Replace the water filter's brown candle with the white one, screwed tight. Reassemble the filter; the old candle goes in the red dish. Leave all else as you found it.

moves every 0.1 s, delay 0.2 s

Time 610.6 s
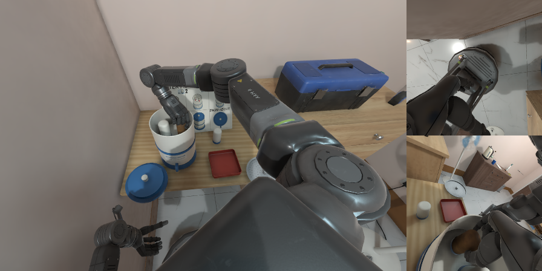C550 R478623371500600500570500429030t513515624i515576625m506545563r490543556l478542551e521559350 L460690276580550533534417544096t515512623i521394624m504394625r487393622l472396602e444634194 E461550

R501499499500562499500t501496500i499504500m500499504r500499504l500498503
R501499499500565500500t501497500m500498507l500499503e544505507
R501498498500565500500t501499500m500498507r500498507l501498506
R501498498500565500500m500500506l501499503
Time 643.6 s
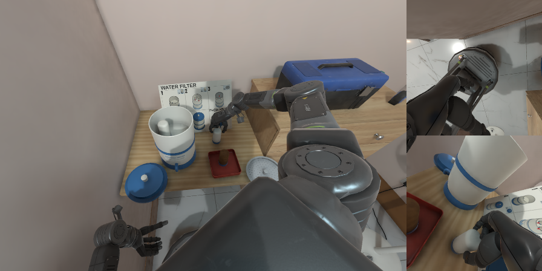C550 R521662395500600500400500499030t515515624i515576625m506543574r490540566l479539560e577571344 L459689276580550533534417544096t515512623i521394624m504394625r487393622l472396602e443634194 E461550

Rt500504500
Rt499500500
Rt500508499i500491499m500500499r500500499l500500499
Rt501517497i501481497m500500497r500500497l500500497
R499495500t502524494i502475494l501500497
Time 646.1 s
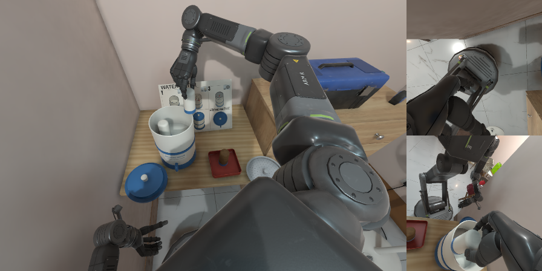C550 R483586374500600500466500406026t514519624i514574625m506545563r490542556l478542551e548544352 L459689276580550533534417544096t515512623i521394624m504394625r487393622l472396602e443634194 E461550

R492509495
R498504498
R500502499
R500502498
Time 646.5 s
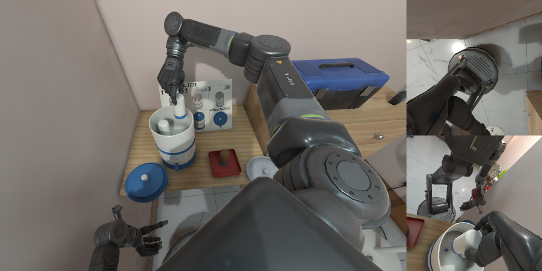C550 R478590371500600500473500404026t514519624i514574625m506545563r490542556l478542551e542546353 L460689276580550533534417544096t515512623i521394624m504394625r487393622l472396602e443634194 E461550

R500501498e500498501
R500501498e500498501
R500502499e500497500
Re500500500
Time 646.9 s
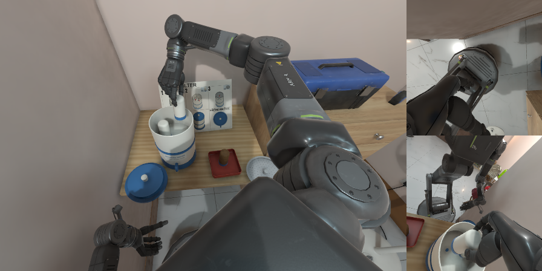C550 R478591372500600500473500404026t514519624i514574625m506545563r490542556l478542551e543547353 L459690276580550533534417544096t515512623i521394624m504394625r487393622l472396602e443634194 E461550

R500500498
hold
hold
hold
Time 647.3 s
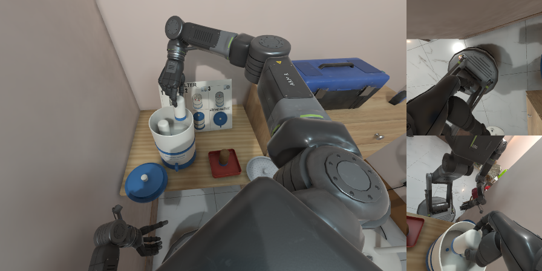C550 R478592371500600500473500404026t514519624i514574625m506545563r490542556l478542551e543546353 L460689276580550533534417544096t515512623i521394624m504394625r487393622l472396602e443634194 E461550

hold
hold
hold
R500499498
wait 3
R499510498
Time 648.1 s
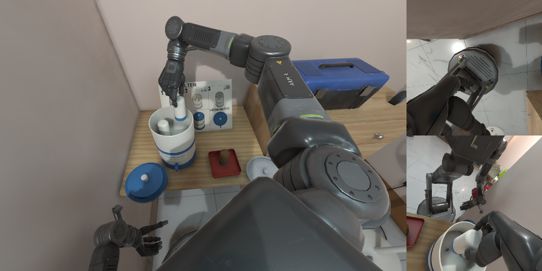C550 R478592371500600500473500404026t514519624i514574625m506545563r490542556l478542551e543546353 L460689276580550533534417544096t515512623i521394624m504394625r487393622l472396602e443634194 E461550

R498523498
R498534498
R499536499
R499536499
R499536499e497514500
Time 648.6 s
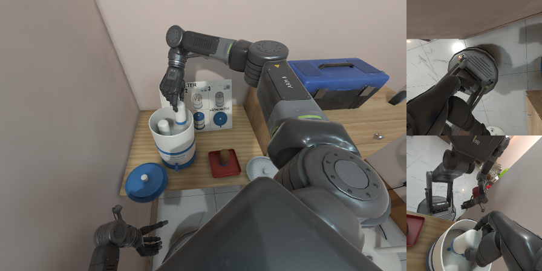C550 R478601371500600500473500404026t514519624i514574625m506545563r490542556l478542551e543551353 L460689276580550533534417544096t515512623i521394624m504394625r487393622l472396602e443634194 E461550

R499533498e496511500
R499529498
R500521498
R500513499
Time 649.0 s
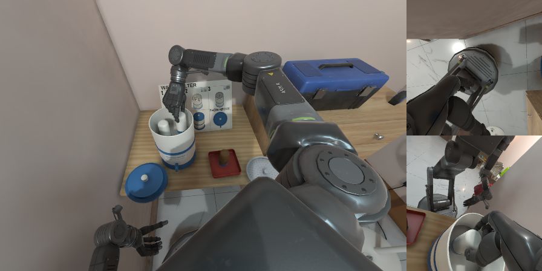C550 R477617371500600500473500404026t514519624i514574625m506545563r490542556l478542551e541557353 L459690276580550533534417544096t515512623i521394624m504394625r487393622l472396602e443634194 E461550

R500508499
R500507498
R500504498t501526494r500501500
hold
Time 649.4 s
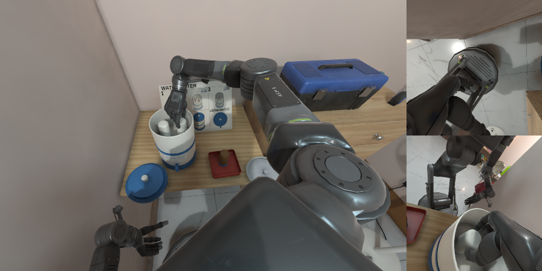C550 R477622371500600500473500404026t514519624i514574625m506545563r490542556l478542551e541560353 L459690276580550533534417544096t515512623i521394624m504394625r487393622l472396602e443634194 E461550

hold
R500499499500521500500t500523495i503478495
R500499499500542500500t500521495i503480495
R501499499500557500500t500520496i503481496e558494495
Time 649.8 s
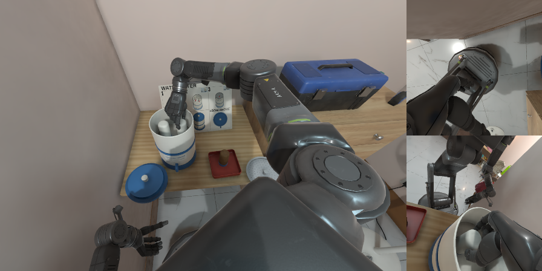C550 R477623371500600500472500404026t514519624i514574625m506545563r490543556l478542551e542560353 L459690276580550533534417544096t515512623i521394624m504394625r487393622l472396602e444634194 E461550

R501499499500558500500t502519496i503481496
R501499499500558500500t503518496i502482496
R500499499501557500500t504517497e544484489
R500499499501550501500e530475491 Le500500500
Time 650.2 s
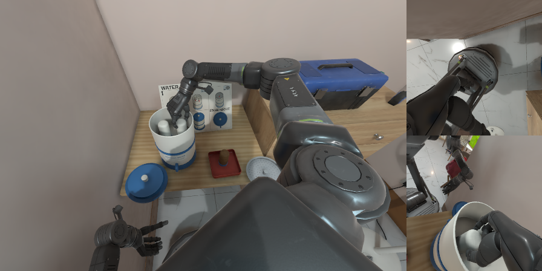C550 R477622371501600500417501444025t511519624i516575626m506545563r490543556l478542551e562557351 L459690276580550533534417544096t515512623i521394624m504394625r487393622l472396602e443634194 E461550

R501499499501543501500t504516497i501482496e518470493
R501499499500537500500
R501499499500534500500t504516497
R501499499500533500500
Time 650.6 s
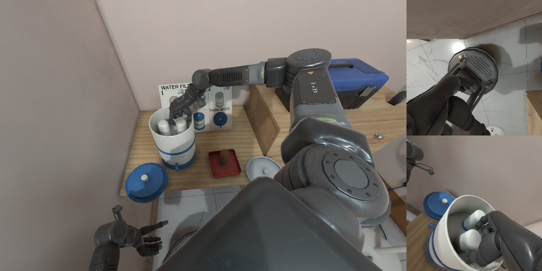C550 R477622371500600500400500509025t513520624i516576625m506545563r490543556l478542551e571548348 L459689276580550533534417544096t515512623i521394624m504394625r487393622l472396602e443634194 E461550

R501499499501533499500
R501499499501534499500
R501499499501538499500
R501499499501543500500
